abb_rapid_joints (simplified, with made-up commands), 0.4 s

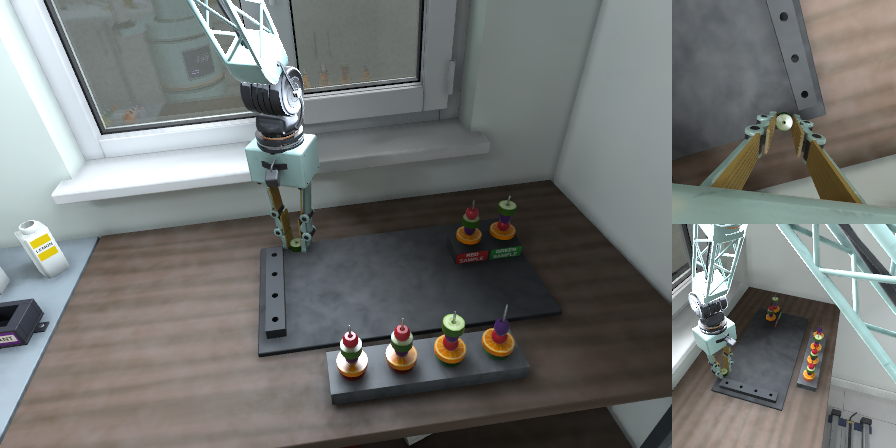R joints -2 55 98 0 27 -5, 843 35 40, 0 0 -100, -13 99 0, 31. Torso joints 234. Base. Camera 218 -412 659, 69 38 -61, 43 -90 -7
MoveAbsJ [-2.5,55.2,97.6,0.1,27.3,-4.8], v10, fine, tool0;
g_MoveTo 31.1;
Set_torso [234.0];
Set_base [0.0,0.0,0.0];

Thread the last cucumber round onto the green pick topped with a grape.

MoveAbsJ [-1.0,50.8,99.0,-0.2,30.2,-7.1], v200, fine, tool0;
g_MoveTo 25.7;
Set_base [0.1,0.0,0.0];
